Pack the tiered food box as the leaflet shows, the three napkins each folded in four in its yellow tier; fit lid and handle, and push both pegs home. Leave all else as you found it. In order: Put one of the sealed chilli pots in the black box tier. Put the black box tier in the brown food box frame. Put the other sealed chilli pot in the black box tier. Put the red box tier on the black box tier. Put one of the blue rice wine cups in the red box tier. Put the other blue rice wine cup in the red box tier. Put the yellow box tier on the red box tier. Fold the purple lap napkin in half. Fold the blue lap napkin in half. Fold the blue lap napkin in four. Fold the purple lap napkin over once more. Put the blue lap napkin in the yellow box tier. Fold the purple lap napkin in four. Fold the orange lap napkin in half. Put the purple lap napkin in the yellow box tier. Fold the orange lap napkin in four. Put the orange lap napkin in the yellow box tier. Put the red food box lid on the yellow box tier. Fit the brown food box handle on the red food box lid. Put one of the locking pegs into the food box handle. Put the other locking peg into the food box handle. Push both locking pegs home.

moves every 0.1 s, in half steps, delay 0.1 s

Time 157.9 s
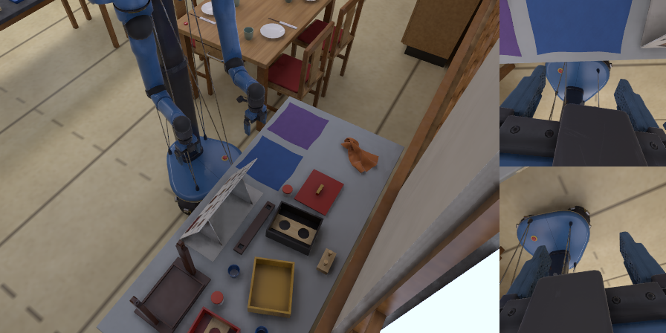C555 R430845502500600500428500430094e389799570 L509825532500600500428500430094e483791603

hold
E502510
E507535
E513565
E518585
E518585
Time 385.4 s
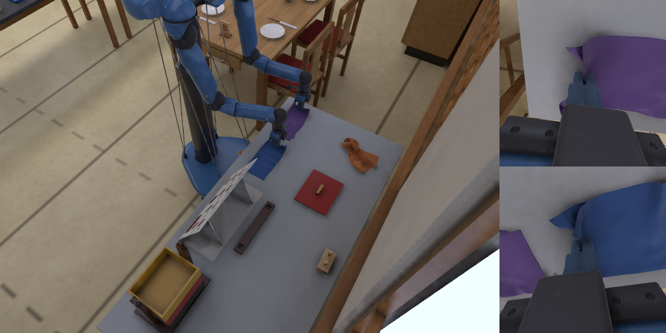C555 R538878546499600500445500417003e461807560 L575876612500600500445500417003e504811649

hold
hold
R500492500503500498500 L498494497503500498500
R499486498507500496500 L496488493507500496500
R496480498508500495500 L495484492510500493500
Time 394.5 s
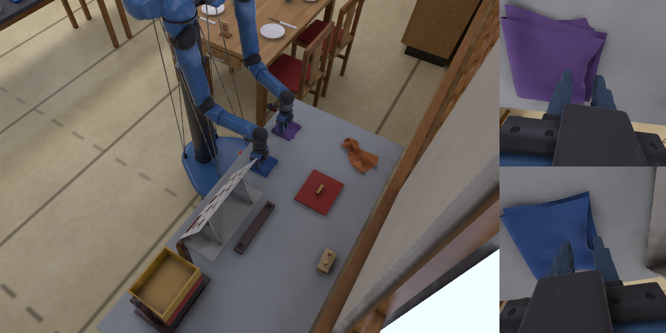C555 R514872511499600499444498417029e448810555 L549872571499600498445498417029e505809638

R531500551497504502500 L536500555
R531500551 L535500554498500501500
R532506549498502501500 L533504555
R530514545498502501503 L534508552498500501503
R521522536 L527520542
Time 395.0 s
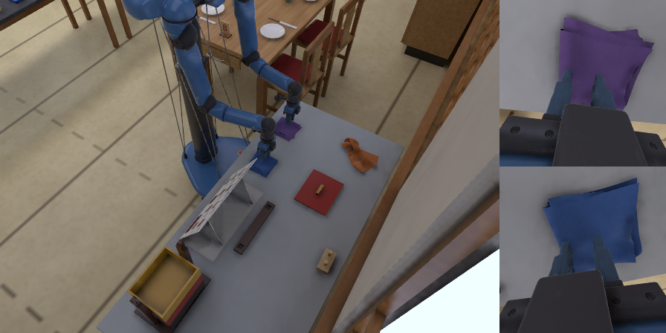C555 R523873525497600496441495419029e450810557 L559872586497600497445496417029e504810645

R514526525 L520528530
R508522512 L511524517
R502514503 L506516506
R500510500 L500512500
R500506500 L500508500
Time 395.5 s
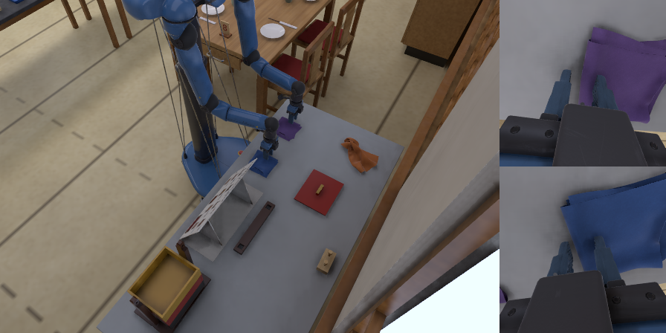C555 R526878529497600496441495419032e453809558 L563878592497600496445495417032e504810646

R500502500 L500504500
hold
R500500500
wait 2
L499500498
R498502501 L496500498
R497506499 L495502496
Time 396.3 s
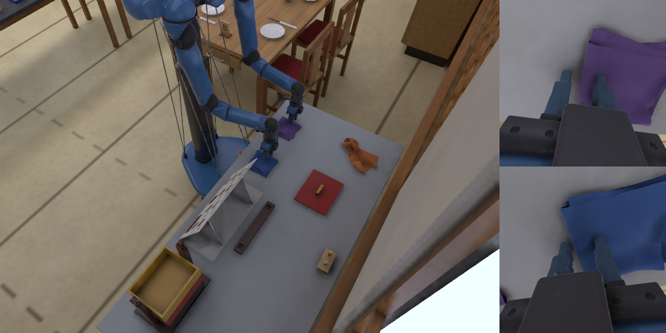C555 R526879529498600496441495419032e453809558 L563879592497600496445495417032e504810646

R497506499 L495504496
R500506500 L498506497
R500506500 L499506498
R502504499 L500506500
R500502500
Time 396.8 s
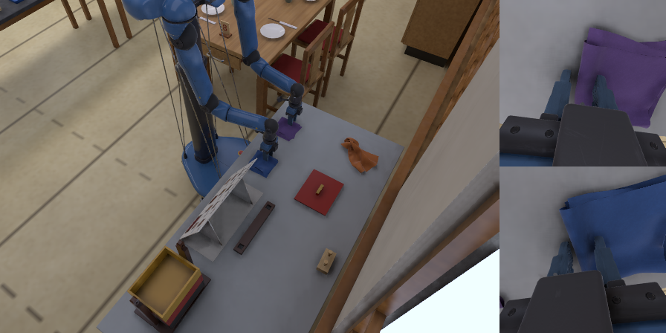C555 R526881529497600496441495419032e453809558 L562880591497600496445496417032e504810646

L500502500
L500500500
R500500500
hold
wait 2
R500502500 L500502500
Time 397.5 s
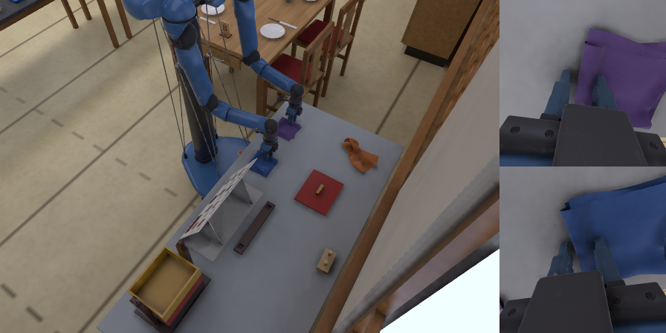C555 R526881529497600496441495419032e453809558 L562881591497600496445495417032e504810646

R500504500 L500506500
R500506500 L500506500
L500506500
hold
R500506500
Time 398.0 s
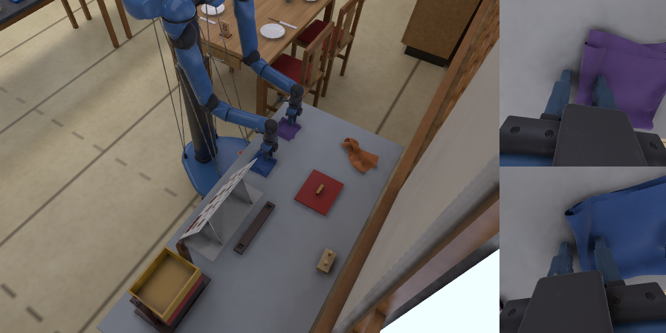C555 R526882529497600495441495419032e453809558 L562882591497600496445495417032e504810645

L500506500
R500506500502500499495 L500508500502500499495
R499506498 L499506498
R497506495500500500490 L496506498500500500491
R497506495 L498506497
R498506497500500500495 L498508497500498500495
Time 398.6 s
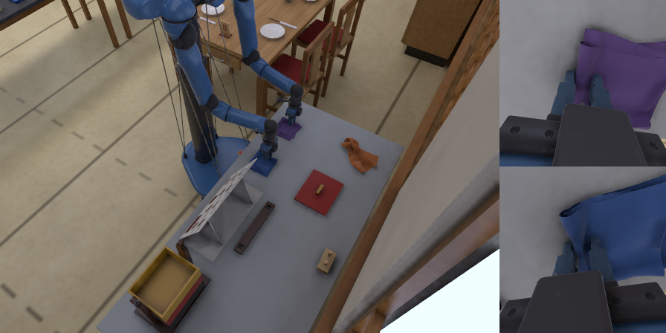C555 R526882528498600496441495419022e453809558 L561882590498600496445495417022e504810645

R497506495 L497506495
R497506495500500500496 L496506498502500499495
R497506495 L497506495
R497506495503500501495 L497508495501500502496
R495506496 L495508496
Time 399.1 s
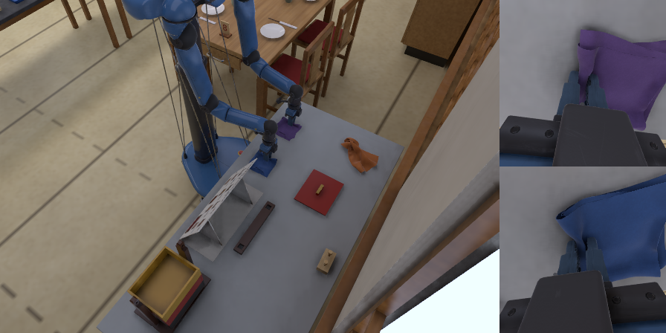C555 R525882527498600496441495419011e453809557 L561882589498600496445495417011e504810645

R496508493500500500496 L495506496500500500495
R496506493 L495506496
R494508494 L497506495500500500495
L497506495501500502495
R495508496 L497506495501500502495
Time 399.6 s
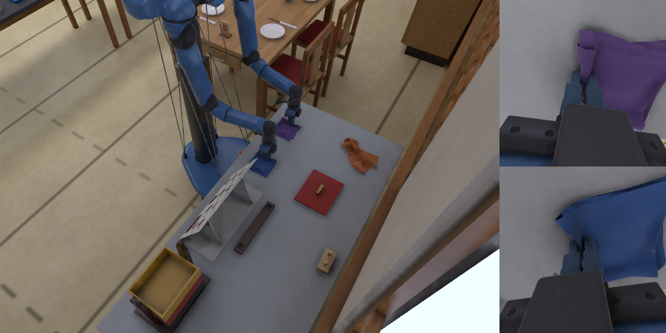C555 R525881527498600496441496419008e453809557 L560882588498600496445495417009e504810645

R495508496
hold
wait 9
R498504497 L497504499502500499500
R498498497 L496498498
R498494497502498499500 L498492497502500499500
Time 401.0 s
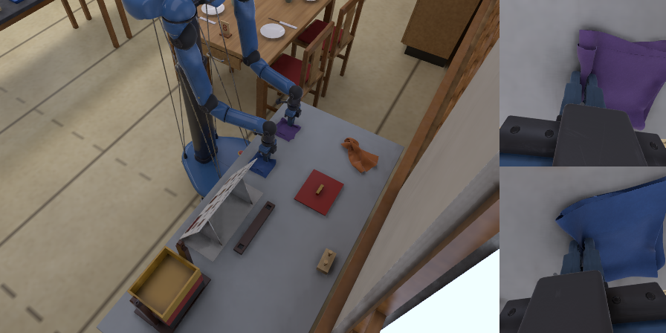C555 R524881526498600496441495419007e452809557 L560881588498600496445496416009e504810645

R496490498503496498500 L498488497504502499500
R496486498504496499500 L498484497
R499482498504496499495 L499480498502500499500
R499482498 L499482498503500498500
R497484499502498499500 L499486498
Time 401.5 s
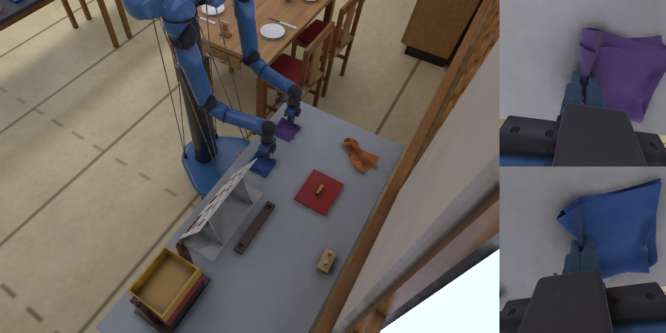C555 R524878525499600499444498417004e451809557 L559878587499600499445498417008e504810644

R499488498502498499500 L499488498502500499500
R499492498 L499490498
R500494500
hold
hold
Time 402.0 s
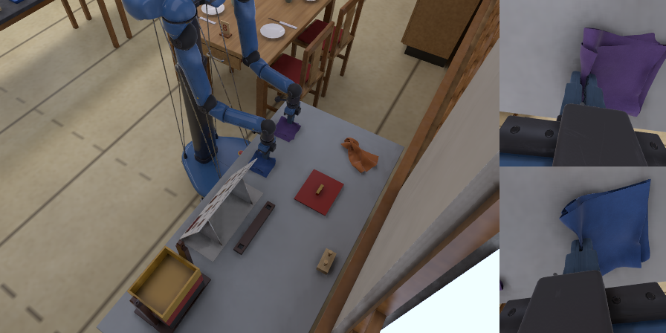C555 R523875525499600500445500417003e451810557 L559875587500600500445500417008e504810644

hold
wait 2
R499488498 L499488498500502500500
R498476497502502499500 L498474497
R497464495502506499500 L495462496500504500500
R496454493500506500500 L494456494500506500500
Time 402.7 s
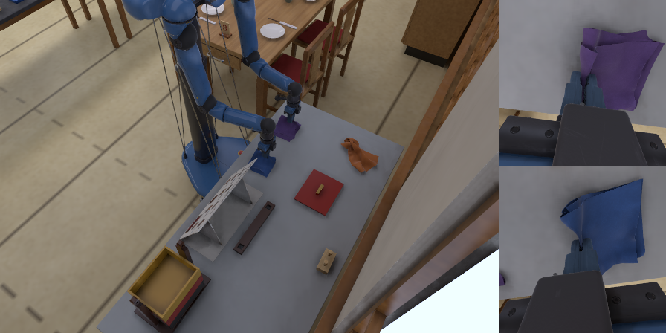C555 R523871524500600500444500417003e450810557 L559871586500600500443500418008e504810644

R496448493500508500500 L496448493500508500500
R494444494500512500500 L496444493500512500500
R491444494499518498500 L494444494499518498500
R490448495498524494500 L492448495499524496500
R487456499498528494500 L492456495498528494500
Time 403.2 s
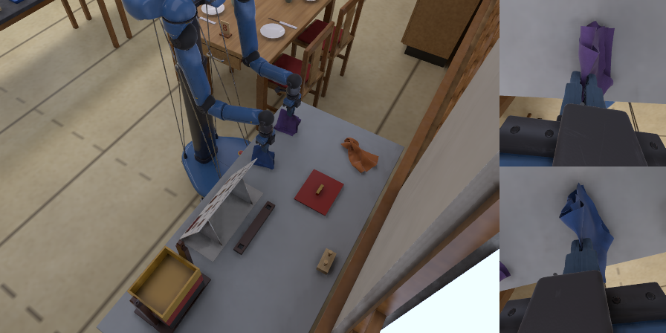C555 R521855523503600499432501427003e448810558 L557855584502600499431501427008e504810644

R487464502498528494500 L493464497497528492500
R488470500497530492500 L493470500497528492500
R490474499497530492500 L493472500498530494500
R488476500497528492500 L493474497498530494500
R487476502499528491500 L493476497499528491500
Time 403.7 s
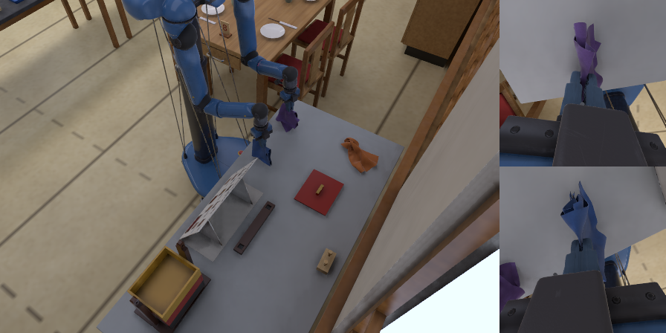C555 R518847523509600496416505446003e445810559 L555847584508600496415505447009e502811645

R487478502501530490500 L489478498499528491500
R486480500502530492500 L486478497499530491500
R486480500501528490500 L488480496501530490500
R484482501501528490500 L488482496501528490500
R484482501501528490500 L485482495502528489500
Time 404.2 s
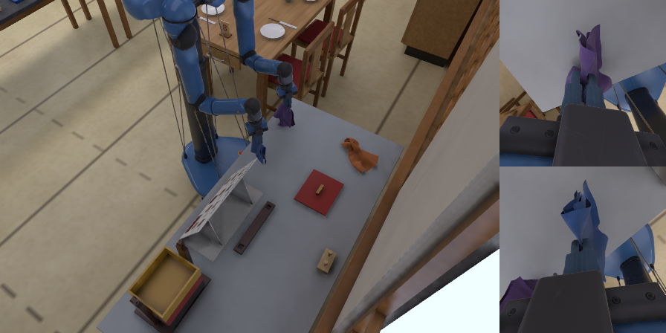C555 R513841523517598492404514474003e438811563 L552840583516598492404514475008e499811649

R486484500502528489500 L482484495502528489500
R484486498502528489500 L481486493502526489500
R483486499502528489500 L481486493502526489500
R484486501501528487500 L481486493502528489500
R483486499501528487500 L481486493502528489500
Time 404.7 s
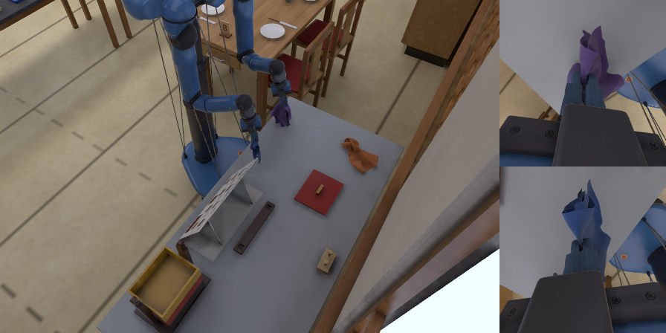C555 R509836523525596488403525501003e431811567 L547836581525596488403525501008e496811652

R483486499502528489500 L482486495502528489500
R483486499502528489500 L481486493502528489500
R483486499502528489500 L481486493502528489500
R483486499503528486500 L481486493502528489500
R483486499503528486500 L481486493501528487500
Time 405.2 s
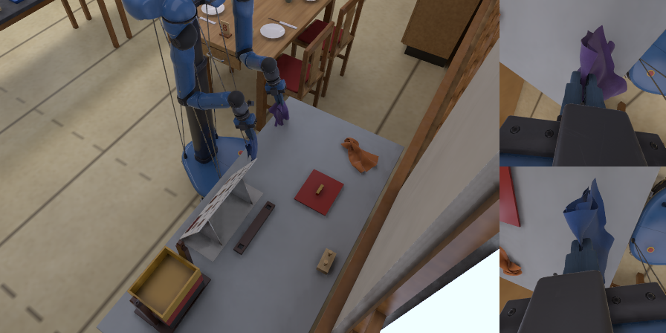C555 R505833523531593483410535525003e425810570 L542833580531594484409534525008e494811655

R483486499502526489500 L481486493501526487500
R484486498501524490500 L481488493502524489500
R484488498501522490500 L484490494502522492500
R488492500502520492500 L490490495501518494500
R493494500501514494500 L492492495501514494500
